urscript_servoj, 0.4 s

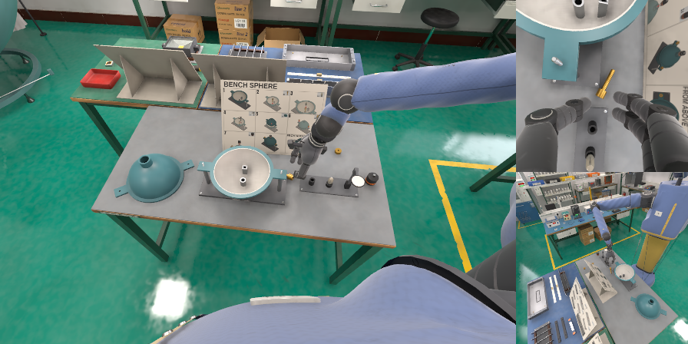R joints 81 60 -110 118 -52 -19 160, 635 -294 98, 18 18 -97, 94 -33 11, 36, tips 0 -30 177, 15 28 178, -15 28 178. Torso joints 865. Head -13 55. Camera 127 -25 870, 55 -13 -82, -23 -97 0
servoj([1.4188, 1.0435, -1.9144, 2.0579, -0.9108, -0.3239, 2.7904])
rq_move(195)
set_thumb([0.000, -0.030, 0.177])
set_index([0.015, 0.028, 0.178])
set_middle([-0.015, 0.028, 0.178])
set_torso([0.865])
set_head([-0.2329, 0.9615])

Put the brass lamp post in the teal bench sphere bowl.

servoj([1.3898, 1.0369, -1.9109, 2.0376, -0.8797, -0.3338, 2.7996])
set_middle([-0.015, 0.029, 0.178])
